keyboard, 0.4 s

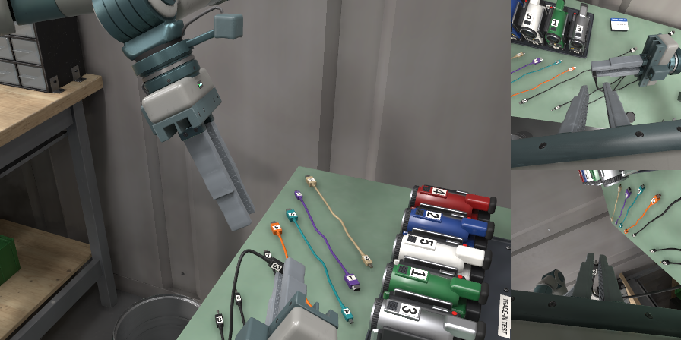R 38 443 500, 12 12 99, -52 86 -4, 10. L -20 369 528, 42 87 -25, -11 -23 -97, 27. Camera 610, 0 51 86, 100 1 0

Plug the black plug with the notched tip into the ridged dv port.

R> x10 L> d11 f19 s7 i3 l2
